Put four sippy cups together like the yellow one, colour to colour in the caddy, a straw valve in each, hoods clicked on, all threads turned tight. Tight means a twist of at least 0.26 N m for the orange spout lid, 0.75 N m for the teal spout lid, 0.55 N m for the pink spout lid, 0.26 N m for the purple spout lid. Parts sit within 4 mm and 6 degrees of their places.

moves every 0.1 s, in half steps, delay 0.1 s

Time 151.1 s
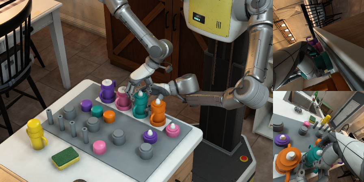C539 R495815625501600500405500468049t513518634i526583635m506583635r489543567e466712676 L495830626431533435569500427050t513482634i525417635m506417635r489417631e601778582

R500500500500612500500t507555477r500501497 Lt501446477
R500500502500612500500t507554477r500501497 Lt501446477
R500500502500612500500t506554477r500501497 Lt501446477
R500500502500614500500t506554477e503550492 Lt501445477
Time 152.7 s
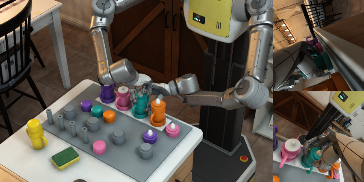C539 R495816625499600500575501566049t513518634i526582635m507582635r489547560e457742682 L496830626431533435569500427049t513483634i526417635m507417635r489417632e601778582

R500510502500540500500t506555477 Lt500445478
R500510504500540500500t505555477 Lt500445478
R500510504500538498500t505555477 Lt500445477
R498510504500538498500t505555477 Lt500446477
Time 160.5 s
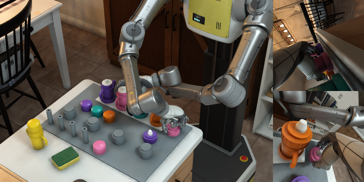C539 R528833595500600500590500543050t513518634i527583635m506583635r489544567e488759659 L477830640431532435569500427069t512491634i525407635m507406635r489406631e582784593

R498404504500496500500t504542487i495477495m499478493r500501497
R496400506500488500500t503534491i496482496m500483495r500501497
R487404517500464500500t502526494i497485497m500487496r500501497
R476410526500438500500t501517497i498490498m501491498r500501497
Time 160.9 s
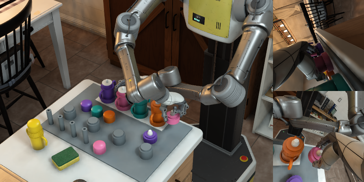C539 R528815595500600499588501547050t513517634i526583636m506582635r489544563e484748659 L477830640431532435569500427069t512491634i525407635m507406635r489406631e582784593

R466426532502418500500t500512499i499492499m500494499
R462448536502406502500t501517498i499491499m500492499r500502499
R460470539502400502500t502529494i498486498m500487497r500501501e525452486
R458486539502400502500t504546486i497478495m500479493e521438491
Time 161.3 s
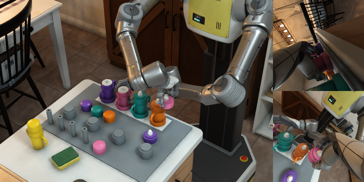C539 R521799601500600498549501587052t513514634i526583635m506582635r489546560e487735656 L477830640431532435569500427069t512491634i525407635m507406635r489406631e582784593

R458494539502400502500t507556478i497471492m500473490e516428497
R458498541502400502500t507556477m499473489e506428506
R456500541502398502500t506554479i496470492r500500499
R456500539502398502500t505548483i495473493m499475491
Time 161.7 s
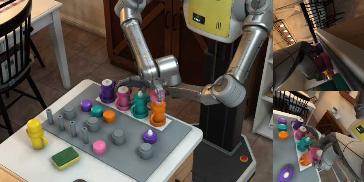C539 R512797609501600499477501597050t513517634i528582636m507582636r489546561e488720657 L477830640431532435569500427069t512491634i525407635m507406635r489406631e582784593

R456498539500400502500t504541488i496477495m500479493
R456498539500400502500t503533492i497481496m501483495r500501499
R458498539500400502500t501525496i498486498m501487497
R458498541502400502500t501516498i498490499m501491498
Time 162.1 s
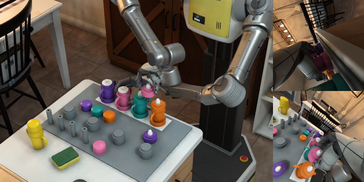C539 R502797617501600499417501555050t513516634i527583636m506582635r489547560e481707664 L477830640431532435569500427069t512491634i525407635m507406635r489406631e582784593

R458498541502400502500t500513499i498492499m500493499
R458498539500402500500t501512499i498493499m500495499
R458498537500404500500t501521497i498490498m500492498r500499501
R458498539500402500500t503535491i498483496m500485495r500499502
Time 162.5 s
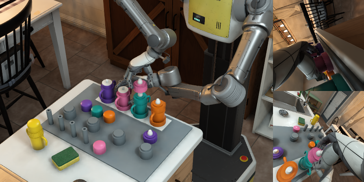C539 R494797624500600500400500492052t513514634i526582636m507582636r489547560e469698679 L477830640431532435569500427069t512491634i525407635m507406635r489406631e582784593

R460498539500402500500t506551482i497475493m500476491r500499502
R460500539498402500500t507557476i497470491m499473489r500500501
R460510537498404500500t507555478r500500499e446502626
R462522534500410500500t505550482i496473493m499475491e464504598
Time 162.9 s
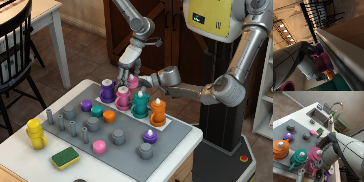C539 R484798632500600500439500420050t513516634i526582636m507581635r489546562e454694705 L477830641431532435569500427069t512491634i525407635m507406635r489406631e582784593

R468540528500424498500t504543486i496476494m500479493e478510560
R473552520500442498500t503536491i497480496m501483495r500501499e491510517
R485544511500464498500t502528494i498485497m501487496r500501499
R492524504500482500500t501519497i498489498m500491498
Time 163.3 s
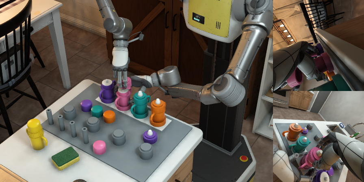C539 R477806639500600500493500400050t513516634i526582636m507581636r489546560e449695719 L477830641431532435569500427069t512491634i525407635m507406635r489406631e582784593

R498508502500494500500t500514498i498492499m500493499
R502500502t500512499i498493499m500495499
Rt501519497i498491498m500492498r500499501
Rt502531493i498485497m500486496r500499502
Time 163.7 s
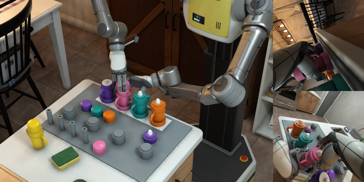C539 R476809639500600500502500400052t513514634i526582636m507582636r489547560e449695718 L477830641431532435569500427069t512491634i525407635m507406635r489406631e582784593

Rt505548485i498476494m499478492
Rt507557477i497470492m499473489
R506500500t507556477i497470491m499472489 L504498500
R508500498t506553479i496471492m499474490r500500499
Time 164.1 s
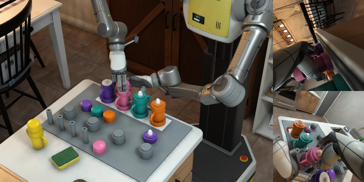C539 R476809639500600500501500400050t513516634i526582635m507581635r489546561e449695718 L477830641431532435569500427069t512491634i525407635m507406635r489406631e582784593

Rt505547484i497474494m500477492 L504498500
Rt503540489i497478495m500481494
Rt502532493i498482497m500485496r500501499
Rt501523496i498486498m500489497
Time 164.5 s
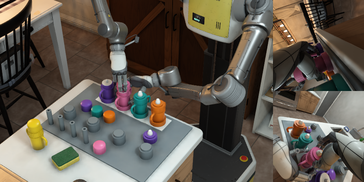C539 R476809639500600500501500400050t513517634i526583636m507582635r489546561e449696717 L477830640431532435569500427069t512491634i525407635m507406635r489406631e582784593

R504500502t500514498i498491499m500493498r500501499 Lt500498500i500503500m500502500r500503500
R504502500t500511499i499493499m501495499 L504498500t501495500i500507500m500506500r500506500
R502506498t500515498m500494499 Lt501491500i500510500m500509500r500509500
R502508498t502525496i498488498m500490498r500499502 Lt502489500i500511500m500511500r500510500
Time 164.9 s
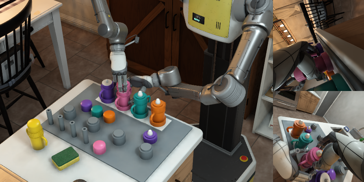C539 R476810639500600500501500400052t513514634i526582636m507582636r489547559e449696717 L477830640431532435569500427064t512490634i525410635m507409635r489409631e582784593

R504508500t504541489i497480495m499482494 L502498500t502489500i500511500m500511500r500511500
R504508502t507557477i497471491m499473489r500499502 Lt500498500i500501500m500501500r500501500
R504510502t507556478 Lt502475495i499511498m500504498r500503499
R504510502t506553480i497471492m499474490r500500499 Lt505454486i498522494m500510496r500506499
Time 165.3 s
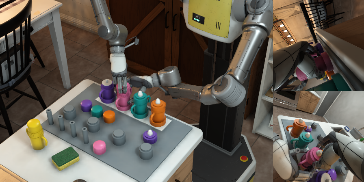C539 R476812639500600500501500400050t513516634i526582636m507581635r489546561e448698717 L477830640431532435569500427053t512486634i525418636m507417636r489417632e582784593

R504510500t505549483i496474493m499476492 Lt507445478i497530491m499515495r500508499
R504510500t504541488i496478495m499480494 Lt506447479m499516496
R504510502t503533491i497482496m500485495r500501498 Lt507445478i497533490m499519495r500509498
R504498502t502525495i498487498m500489497r500501498 Lt507446477
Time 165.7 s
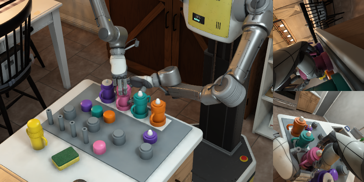C539 R476814639500600500501500400050t513516634i526582636m507581635r489546561e447701717 L477830640431532435569500427050t513483634i524417635m506416635r488416632e583784593

Rt501516498i499491499m500493499r500501498 L502498500t507445477
Rt500514499i499492499m500494499 Lt507445477m500518495
Rt500514499i499492499 Lt506445477
Rt501514499r500500501 Lt506445477
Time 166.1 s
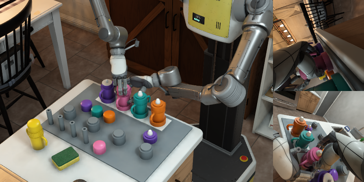C539 R476814639500600500501500400052t513515634i526582636m507582636r489547558e447701717 L477830640431532435569500427049t513483634i524417635m506416635r488417631e583784593

Rt501514498 Lt506446477
Rt501518497m500493498r500499502 Lt506446477
R504502502500516500500t502530494i498485497m500487496r500499502 Lt506446477
R504504502500540500500t504542488i497479495m500481494 Lt506446477
R502506504500568500500t504544487i497477495m500480494 Lt506446477
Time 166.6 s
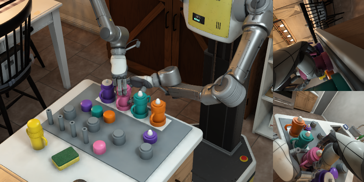C539 R476814638500600500497500400051t513515634i526582636m507581635r489546560e446703718 L477830640431532435569500427049t513483634i524417635m506416635r488417631e582784593

R502506502500592500500t504542488i498478495 Lt506446477
R504504502500604500500t503539489i498479495m499481494r500500499 Lt506445477
R506504502500608500500t503535491i497481496m499484495 Lt505445477
R506504502502608502500t502527495i497486498m499488497 Lt505445477
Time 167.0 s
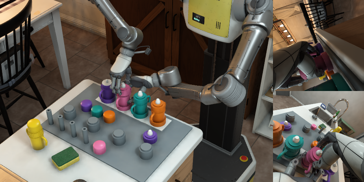C539 R476814639501600499432500427050t513516634i527582636m507581635r489546561e443715715 L477830640431532435569500427049t513483634i524417635m506416635r488417631e583784593

R506504502502608502500t501520497i498489498m500491498 Lt505446477
R506504502502608500500t501515498i499491499m500493499 Lt505446477
R506506502502608500500t500512498i499493499m500495499 Lt505446477
R506506502502606500500t501516498i499492499m500494499 Lt505446477
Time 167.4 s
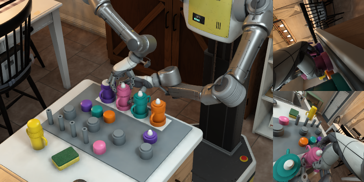C539 R476814639501600499401500488051t513515634i526582636m507581635r489546560e448724698 L477830640431532435569500427049t513483634i524417635m506416635r488417631e582784593

R506504500502606500500t502524496i498488498m500490498r500500501 Lt505446477
R506504500502608500500t503536491i498482496m500484495 Lt505446477
R506504500500608498500t505546486i497476494m499479493 Lt505446477
R506504500500608498500t504545486 Lt505446477
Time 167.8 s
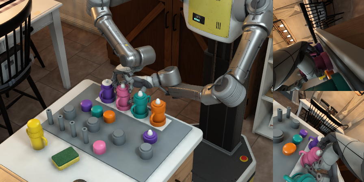C539 R476815639500600500422500562050t513515634i526582636m507581635r489546561e453734688 L477830640431532435569500427049t513483634i524417635m506416635r488416631e582784593

R504504500500608498500t504542488i497478495m499480494 Lt505446477
R504506500500608498500t503539490i497480496m500482495r500500499 Lt504446477
R504506500500608500500t502532493i498483497m500485496 Lt504446477
R504506500498606500500t501524496i498487498m500489498 Lt504446477
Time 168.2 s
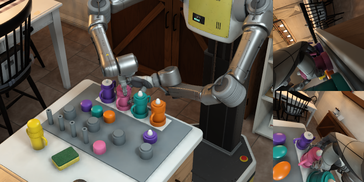C539 R477815639500600500500500600050t513516634i526582636m507581635r489546561e453745688 L477830640431532435569500427049t513483634i524417635m506416635r488417631e582784593

R502504500498606498500t501518497i498490498m500492498 Lt504446477
R502504500498608498500t501514498i498492499m500494499 Lt504446477
R500506500500608498500t501513498 Lt504446478
R500504500498608498500t501521497i499489499m500491498r500500501 Lt504446477
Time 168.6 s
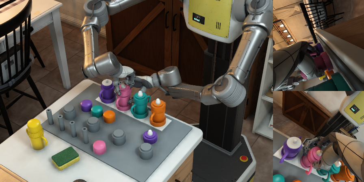C539 R477815639499600500571500570051t513515634i526582635m507581635r489546560e449752698 L477830640431532435569500427049t513483634i524417635m506417635r488417631e583784593

R500504500498608500500t503534493i498483497m500485496 Lt504446477
R500504500498608500500t505548485i497476494m499478493 Lt504446477
R500504500498608498500t505547485i497476494 Lt504446477
R500506500498608498500t504544486i497477494m499479493 Lt504446477
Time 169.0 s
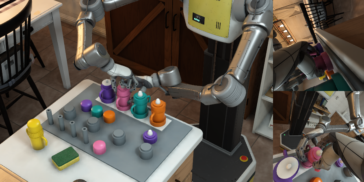C539 R477815639499600500600501499050t513516634i526582636m507581635r489546561e443756715 L477830640431532435569499427049t513483634i524417635m506417635r488417631e582784593

R500504500498608498500t504540488i498479495m500482494r500500499 Lt503446477
R500504502498598498500t503534492i498482497m500485496 Lt503446477
R502504502498580498500t502525495i498486498m500489497 Lt503446477
R502504502498558500500t501519497i498489498m500492498 Lt503446478
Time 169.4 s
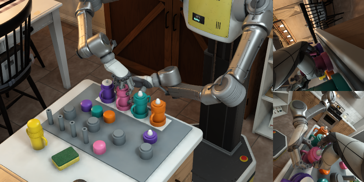C539 R476815639500600500573500431050t513516634i526582636m507581635r489546560e439753734 L477830640431532435568499427049t513483634i524417635m506416635r488417631e583784593

R502504500498538500500t501514499i498492499m500494499 Lt503446478
R502504500500520500500t500511499i499493499m500495499 Lt503446478
Rt501516498i499492499m500493499 Lt503446478
Rt502526496i498487498m499489498r500500501 Lt503446478
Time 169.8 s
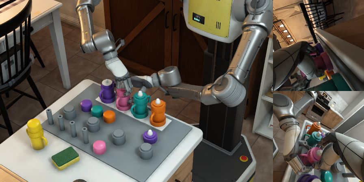C539 R476815638500600500554500416051t513515634i526582636m507582635r489546560e438749739 L477830640431532435569499427049t513483634i524417635m506416635r488417631e583784593

R504504502t503538490i498481496m499483495 Lt503446478
R504498500t504541488i497479495m499481494 Lt503446478
R502500500500498500500t501519497i499490499m500492498 Lt503446477i499533490
R504502500500496500500t500499500i500501500m501500500r500500499 Lt502446478
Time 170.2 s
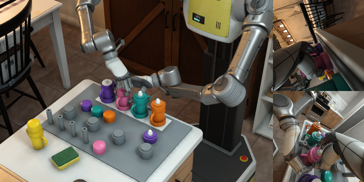C539 R476815639500600500554500416050t513516634i526582636m507581636r489546561e438749739 L477830640431532435569500427049t513483634i524417635m506417635r488417631e583784593

R504500502500494500500t500498500m501501500 Lt502446478
R504500502500490500500i500501500m500501500 Lt502446477i496532490
R504498500500476500500t500499500i500501500m500501500 Lt502446477
R504498500500456500500t500498500i500502500m500502500 Lt502446477
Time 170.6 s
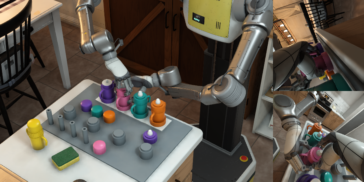C539 R476815639500600500560500420055t512513634i526584636m507583636r489546560e438750739 L477830640431532435569500427049t513483634i526418635m507416635r489416631e583784593

R504498500500428502500t499495500i500506500m500507500r500499502 Lt502446478
R504498500500402502500t499494500i500508500m500511500r500499506 Lt502446478
R506498498500390500500t500497500i499506500m500507500r500498508 Lt502446478
R506498498502386500500t500501500i499502500m500502500r500498507 Lt502446478
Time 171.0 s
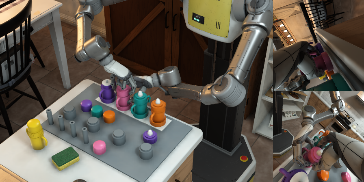C539 R476815639500600499594500467068t512508634i526591636m507592636r489545564e440755729 L477830640431532435569500427049t513483634i525418635m507416635r489416631e583784593

R506496500502384502500r500499505 Lt502446478
R506496502500384502500 Lt502446478
R504496502500386504500r500500502 Lt502446478
R504496502502384504500e536450400 Lt502446478
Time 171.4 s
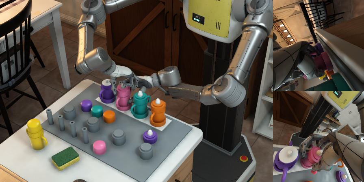C539 R477815639501600498587500550067t512510634i525592636m507592636r489544570e445756708 L477830640431532435569500427049t513483634i525418635m507416635r489416631e583784593

R504496500502384504500e536420406 Lt502446478
R504496500500386504500e537404416 Lt502446478
R502496502500386504500e538402431 Lt502446478
R500496504500384504500e537414446 Lt502446478
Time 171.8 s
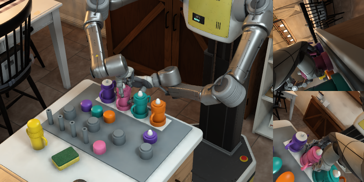C539 R477816639501600499519501598067t512510634i525592636m507592636r489544571e452741690 L477830640431532435569500427049t513483634i525418635m507416635r489416631e583784593

R498496504500384504500 Lt502446478
R498496502500386502500 Lt502446478
R498496500500384502500e512450493 Lt502446478
R498498500500384502500 Lt502446478
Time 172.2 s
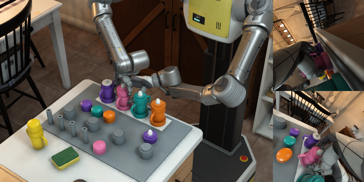C539 R477815639501600500438501578067t512510634i525592636m507592636r489544571e457726683 L477830640431532435569500427049t513483634i525418635m507416635r488416631e583784593

R500496502500386502500 Lt502446478
R500496502498386502500e482464537 Lt502446478
R500496500498386502500 Lt502446478
R500498500498386500500 Lt502446478
